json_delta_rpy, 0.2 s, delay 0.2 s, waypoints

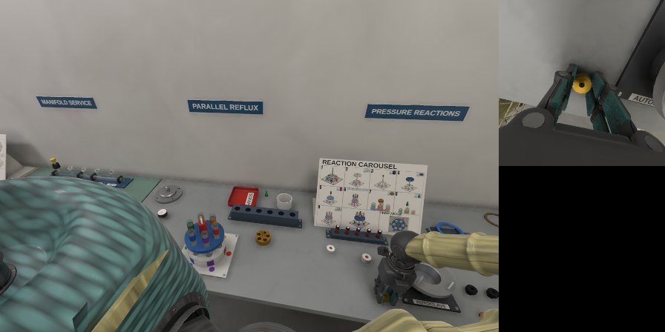R 543 -497 21, -1 0 -100, 13 -99 0, 26. Base. Camera 24 -238 789, 79 29 -54, 32 -95 -4

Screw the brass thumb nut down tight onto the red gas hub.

{"arm": {"position": {"x": -0.2, "y": 43.8, "z": 61.4}, "rotation": {"roll": -0.5, "pitch": -0.4, "yaw": 0.1}, "grip": 0.13}, "base": {"forward": 0.7, "left": 0.0, "turn_left": 0.0}}
